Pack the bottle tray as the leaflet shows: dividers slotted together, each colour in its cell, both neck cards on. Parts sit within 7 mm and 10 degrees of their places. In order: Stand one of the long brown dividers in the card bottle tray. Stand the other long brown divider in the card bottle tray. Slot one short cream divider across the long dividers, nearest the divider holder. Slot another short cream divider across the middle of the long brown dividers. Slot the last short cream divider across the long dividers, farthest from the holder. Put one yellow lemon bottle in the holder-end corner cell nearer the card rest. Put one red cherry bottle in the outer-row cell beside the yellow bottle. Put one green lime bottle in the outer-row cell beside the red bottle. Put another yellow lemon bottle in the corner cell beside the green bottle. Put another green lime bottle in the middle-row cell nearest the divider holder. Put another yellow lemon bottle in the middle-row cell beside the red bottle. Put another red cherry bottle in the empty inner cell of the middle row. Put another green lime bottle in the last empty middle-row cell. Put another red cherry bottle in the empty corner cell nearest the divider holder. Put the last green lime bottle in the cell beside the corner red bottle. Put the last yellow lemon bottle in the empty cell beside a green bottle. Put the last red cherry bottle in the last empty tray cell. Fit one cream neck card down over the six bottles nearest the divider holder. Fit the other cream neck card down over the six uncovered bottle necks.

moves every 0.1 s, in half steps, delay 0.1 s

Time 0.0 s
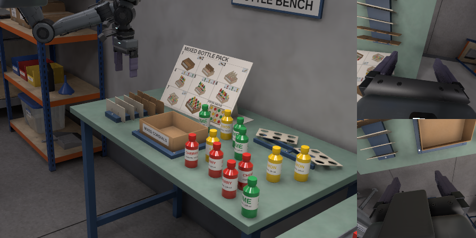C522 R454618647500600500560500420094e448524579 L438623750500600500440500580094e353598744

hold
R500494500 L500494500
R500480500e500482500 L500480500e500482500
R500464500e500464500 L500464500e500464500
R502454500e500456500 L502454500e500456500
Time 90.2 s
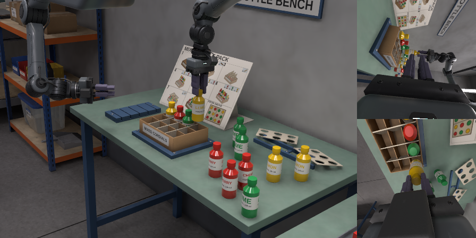C522 R522630628500600500580500560025e554524572 L441638655600500503500400500014e364568676

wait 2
R500516500
R502534500e492514511
R500540498
R500540500
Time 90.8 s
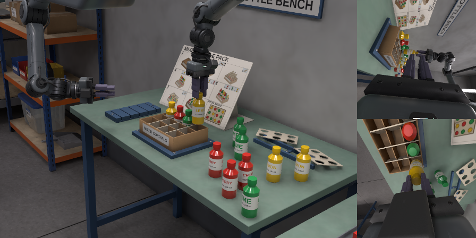C522 R522634628500600500580500560025e553526573 L441638655600500503500400500014e364568677

R498546500
R500550500
R500550500
R500546500
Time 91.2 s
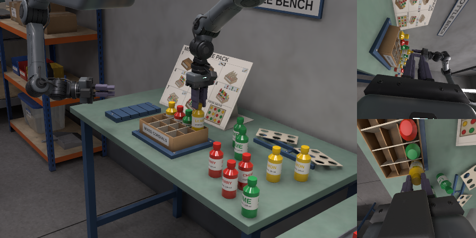C522 R522644628500600500580500560025e551532574 L441638656600500503500400500014e364568677

R500536500
R502528500500500500515
R502516500
hold
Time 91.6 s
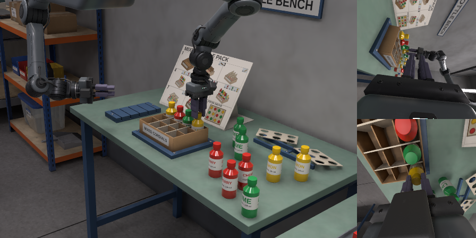C522 R522653628500600500580500560025e548538575 L441638655600500503500400500014e364568677

hold
hold
hold
hold
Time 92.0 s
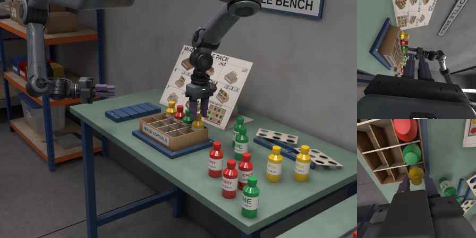C522 R522654628500600500580500560040e548538575 L441638656600500503500400500014e364568677

hold
R500474500
R504450499e517464497
R523438498
R542440494500500500504
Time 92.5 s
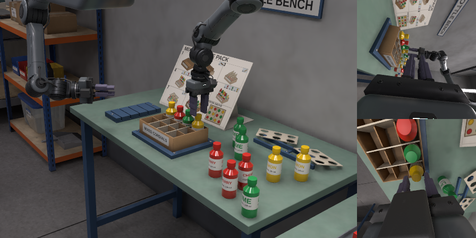C522 R522650628500600500580500560040e550534575 L441638655600500503500400500014e364568677

R567464491
R587492491
R596506488
R598510489
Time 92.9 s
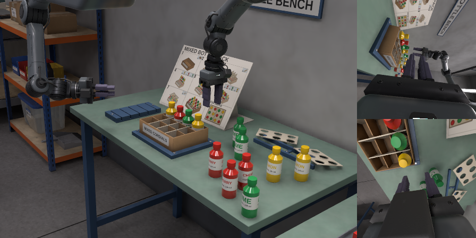C522 R537640626500600500580500560044e555527569 L441638655600500503500400500014e364568677

R592518490
R581528492e497506504
R552534494
R525534499
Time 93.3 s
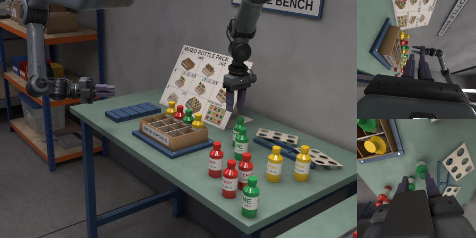C522 R557644623499600500580501560044e556528566 L441638655600500503500400500014e364568677

R509526498
hold
R502502500
hold
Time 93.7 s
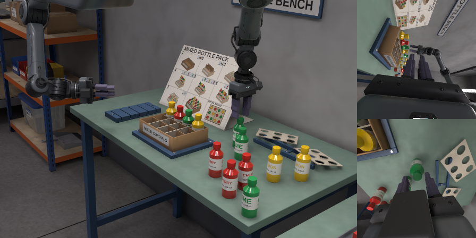C522 R561649623500600500580500560044e555531567 L441638655600500503500400500014e364568677

hold
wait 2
R500502500
R500506500
R500510500
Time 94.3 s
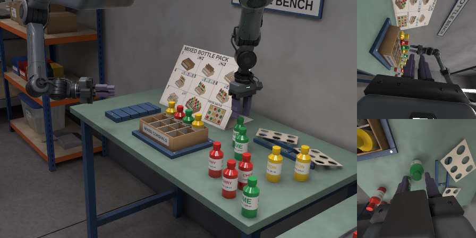C522 R561649623500600500580500560044e554531567 L441638656600500503500400500014e364568677

R502510500
R502510500
R500510500498498500500
R500512500
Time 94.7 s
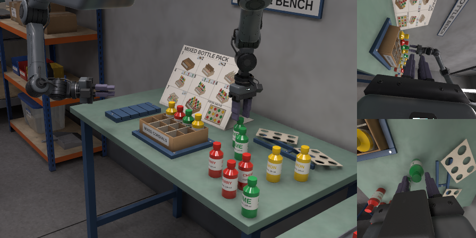C522 R561652623500600500580500560044e554533568 L441638656600500503500400500014e364568677

R502510500
R500508500500500500475
R500506500
R500504500
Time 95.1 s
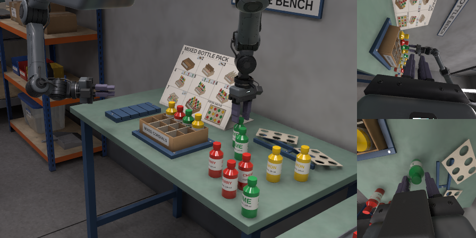C522 R561654623500600499579501561044e552534570 L441638656600500503500400500014e364568677

R500502500
hold
hold
hold
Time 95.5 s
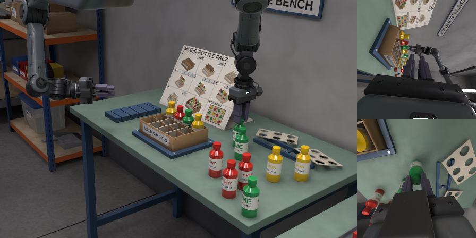C522 R561655623500600499579501561026e552535570 L441638656600500503500400500014e364568677

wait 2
R500474500500500500490
R498446500
R502422500
R498408502
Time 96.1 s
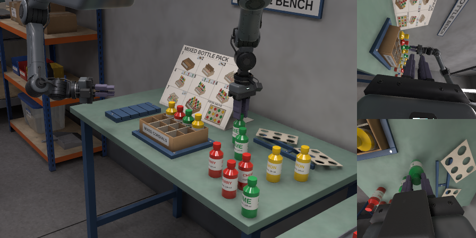C522 R561649623500600499579500561025e554531568 L441638656600500503500400500014e364568677

R484402507e520436482
R469408512e514440493
R447426520e504458503
R429444527e496476520
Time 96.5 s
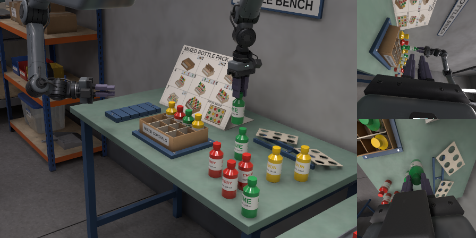C522 R557628625500600500579500561025e559518564 L441638655600500503500400500014e364568677

R416466534e487488534
R409484537e481498545
R407494537
R405500536
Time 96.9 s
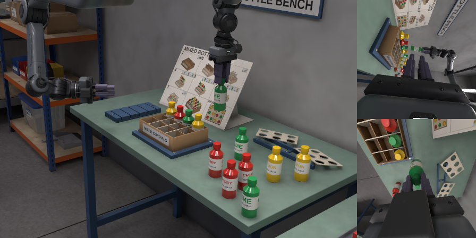C522 R540620632500600499580500561025e556514570 L441638656600500503500400500014e364568676

R407498537
R407500537
R407500537
R408500535e456510557
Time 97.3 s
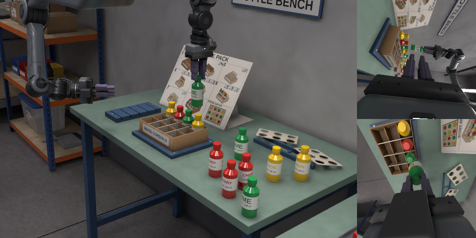C522 R519620640500600499580500561025e549518582 L441638656600500503500400500014e364568676

R407498537e450508559
R409500535e446510557
R416518532502500500500
R429536529
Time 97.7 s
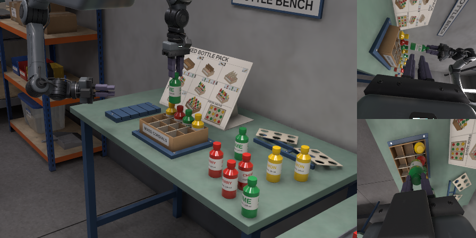C522 R500620647500600499579500561025e538520596 L441638655600500503500400500014e364568677

R456542518
R482540507
R498526502
R500508500
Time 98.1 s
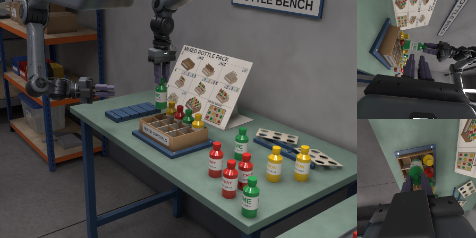C522 R487627652500600500580500561025e529527601 L441638656600500503500400500014e364568677

hold
R500500500
hold
hold
hold
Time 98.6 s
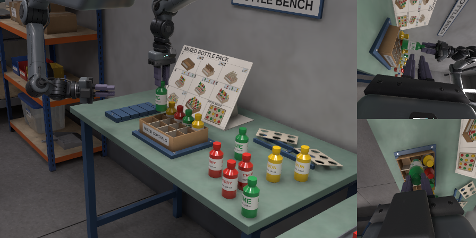C522 R487630652500600500580500561025e529528601 L441638656600500503500400500014e364568677

R500516498
R500534498
R500540498
R500540500
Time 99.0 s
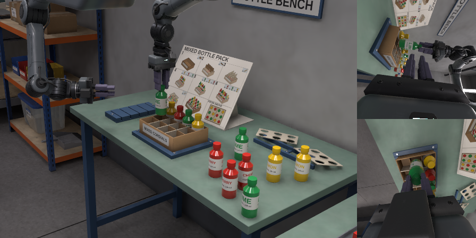C522 R487634652500600500579500561025e528530601 L441638655600500503500400500014e364568677

R500546502
R500550502
R500550500e483540493
R500546498e483540493
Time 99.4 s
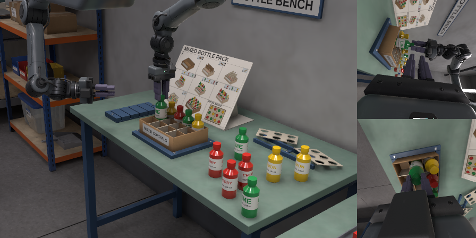C522 R487646652500600500580500561025e524537601 L441638656600500503500400500014e364568677

R500538498
R500528500500502500515
R500514502
R500504500500500500500
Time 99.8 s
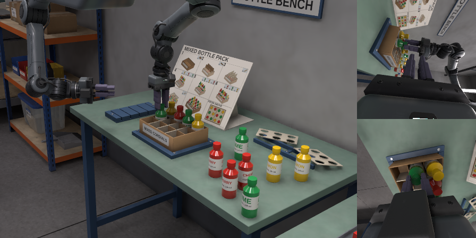C522 R487654652500600500580500560025e521543600 L441638656600500503500400500014e364568677

R502500500
hold
hold
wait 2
R500474500
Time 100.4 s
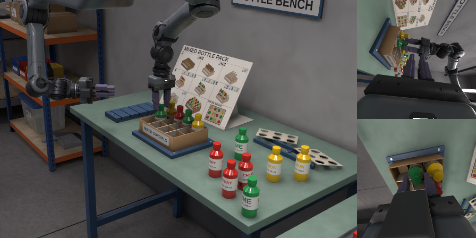C522 R487654652500600500580500560040e521544600 L441638656600500503500400500014e364568677

R502448498
R517436485
R533438468500500500504
R553462447e567468458
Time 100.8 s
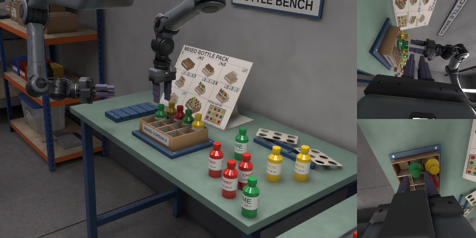C522 R489644650500600500580500560040e527539599 L441638656600500503500400500014e364568677

R568490436e568478446
R571502430
R571502430
R573502429
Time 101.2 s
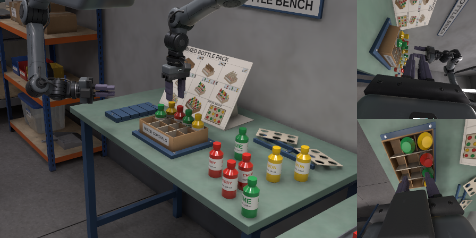C522 R502639637500600500580500560044e542533587 L441638656600500503500400500014e364568676

R573504429
R571504430e545482429
R571502430e540476430
R573502431
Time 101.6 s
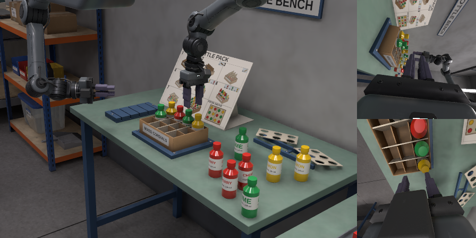C522 R518640621500600500580500560044e553530570 L441638655600500503500400500014e364568677

R573502431
R571504430
R570502432
R571502430e516476428
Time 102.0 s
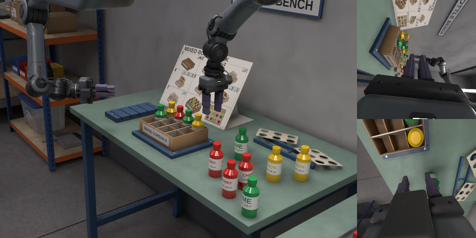C522 R535640606500600500580500560044e560526552 L441638655600500503500400500014e364568677

R573504431
R572502433
R571502430
R571502428e496500426
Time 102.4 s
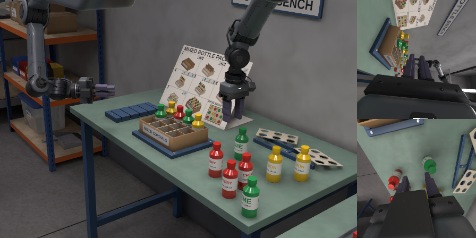C522 R551641590500600500580500560044e563522536 L441638656600500503500400500014e364568677

R573502431
R573504431
R572504433e489502443
R568512434e487510451
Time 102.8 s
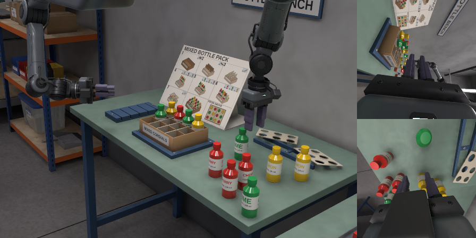C522 R567641575500600500580500560044e562521521 L441638655600500503500400500014e364568677

R561522439e493508474
R542532461e495514493
R522534482e498520508
R505524493
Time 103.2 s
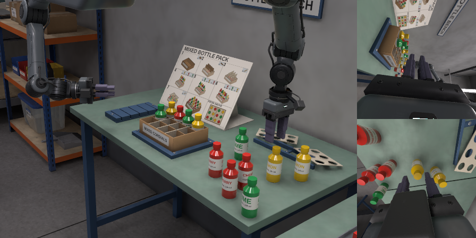C522 R579645562500600500580500560044e560523514 L441638655600500503500400500014e364568677

R502510498
R500502498
R500500500
hold
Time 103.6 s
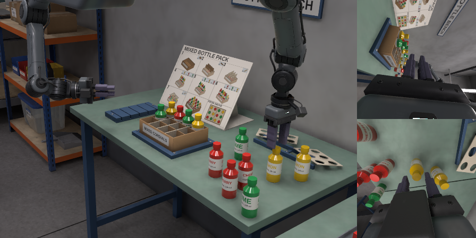C522 R581649561500600500580500560044e560525515 L441638656600500503500400500014e364568676

hold
R500500500
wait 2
R500502500
R500506500
R500510500
R502512498
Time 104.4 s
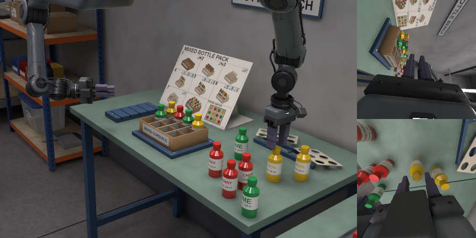C522 R581650561500600500580500560044e560525515 L441638656600500503500400500014e364568676

R502510498
R500510500
R498510500
R500510500
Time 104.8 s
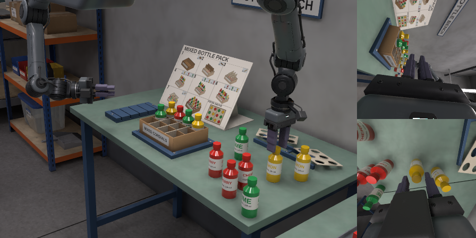C522 R581652561500600500580500560044e560527516 L441638655600500503500400500014e364568676

R502510500500500500475
R500506500
R498504500
R500502500
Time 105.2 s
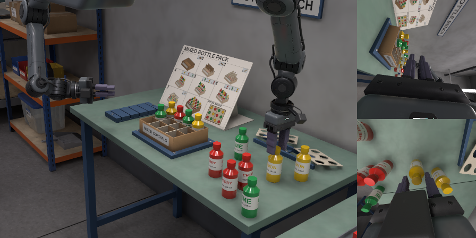C522 R581654561500600500580500560044e560528517 L441638656600500503500400500014e364568676

hold
hold
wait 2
R500472500500500500490
R500444500
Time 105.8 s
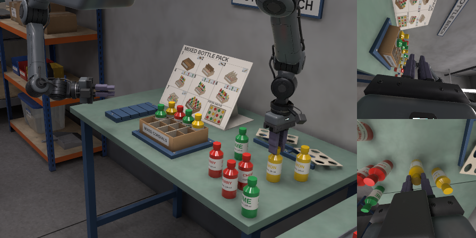C522 R581655561500600500580500560025e560528517 L441638656600500503500400500014e364568676

R502420500
R497404504e499448463
R485400513e498450469
R473408525e498456479
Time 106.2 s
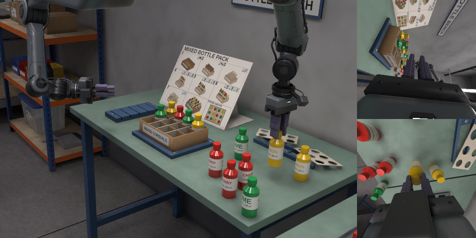C522 R581638561500600500580500560025e560519510 L441638655600500503500400500014e364568677

R455428542
R442446556
R432468566
R427486569
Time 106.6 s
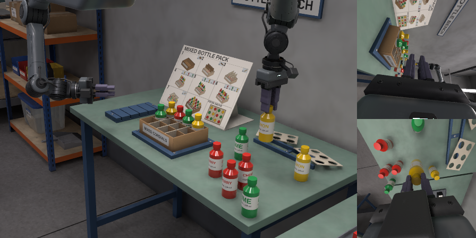C522 R571621570500600500580500560025e560512509 L441638655600500503500400500014e364568677

R423496570e515504566
R425500571
R425500571
R425500569
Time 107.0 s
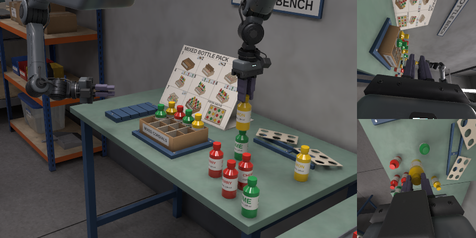C522 R557620584500600500580500560025e563514523 L441638655600500503500400500014e364568677

R425500571
R425498571e496512591
R425498571e492508594
R425498569e486510591
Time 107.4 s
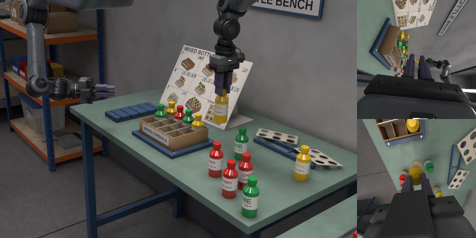C522 R540620599500600500580500560025e564517542 L441638655600500503500400500014e364568677

R425500569e478516591
R425500571e472516592
R427500571e466514591
R425498571e460510590
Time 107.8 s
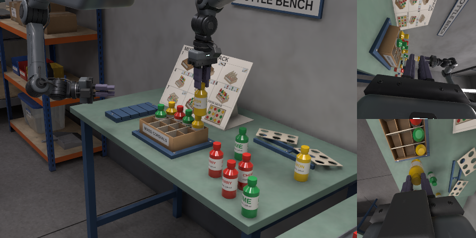C522 R523620615500600500580500560025e559520563 L441638656600500503500400500014e364568676

R425498571e453490595
R425502569e448492590
R432516564e444510577
R441532553
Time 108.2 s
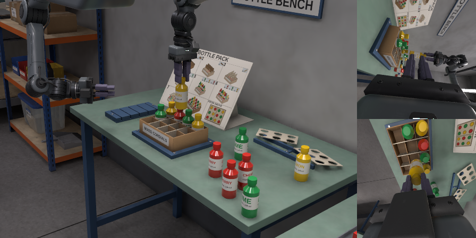C522 R504620633500600500580500560025e548520584 L441638656600500503500400500014e364568676

R463542533
R485542513
R500526502
R502510500
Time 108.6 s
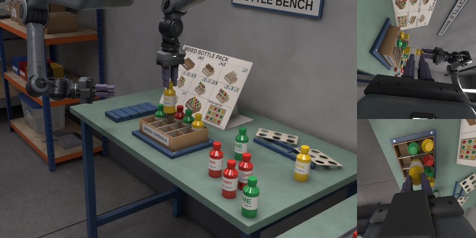C522 R495629641500600499580500560025e539527593 L441638656600500503500400500014e364568676

hold
R500500500
hold
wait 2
R500516500
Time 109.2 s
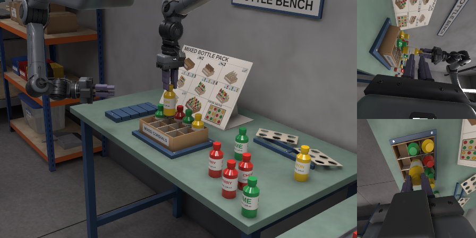C522 R495630641500600500580500560025e539528593 L441638656600500503500400500014e364568676

R500534500
R500540498
R500540500
R500544500
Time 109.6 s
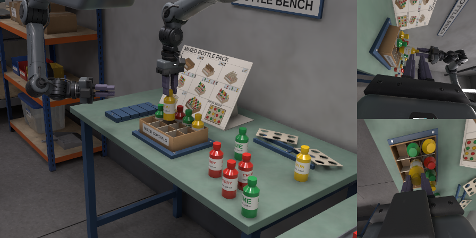C522 R495635641500600500580500560025e538531593 L441638656600500503500400500014e364568676

R500550500
R500550500e485524503
R500544500e485520505
R500536502e487520502
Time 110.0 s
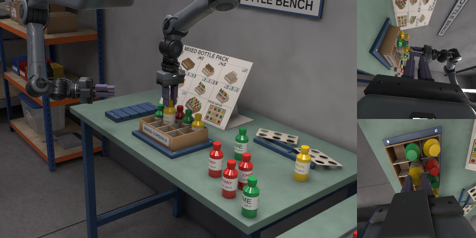C522 R495647641500600500580500560025e534537593 L441638655600500503500400500014e364568677

R502528500500500500515e490516500
R500516500
R500504500
hold
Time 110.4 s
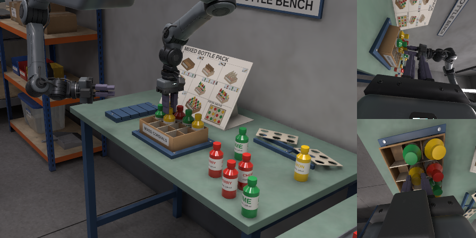C522 R496653641500600499580500560025e532541593 L441638655600500503500400500014e364568677

hold
hold
R500474500
R503448496
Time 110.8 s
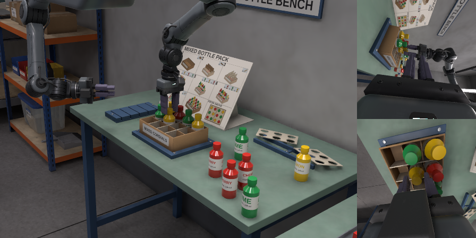C522 R495653641500600499580500560040e532541593 L441638656600500503500400500014e364568677

R512436482
R520440461500500500504
R533462437e554468454
R543490419e557476440
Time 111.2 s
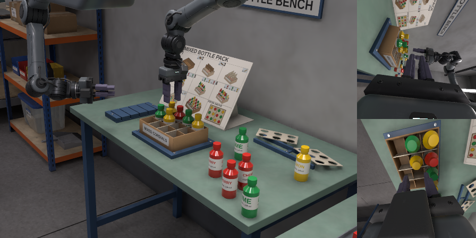C522 R499640635500600500580500560040e540534589 L441638656600500503500400500014e364568677

R546504413
R544504413
R546504413
R546504413
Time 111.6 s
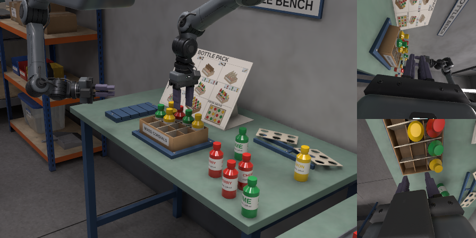C522 R509640616500600500580500560044e552530574 L441638656600500503500400500014e364568677

R546504411e534484419
R546504413e530480418
R545504415e524496401
R544504413e516504387
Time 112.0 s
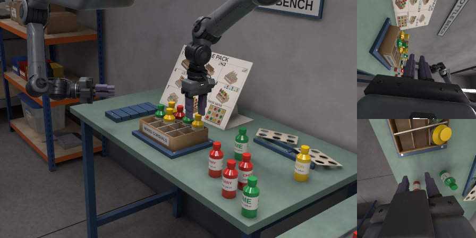C522 R519641596500600500580500560044e560527555 L441638656600500503500400500014e364568677

R544504411e508504379
R545506415e499502382
R543514417e493498393
R539524426e484508403
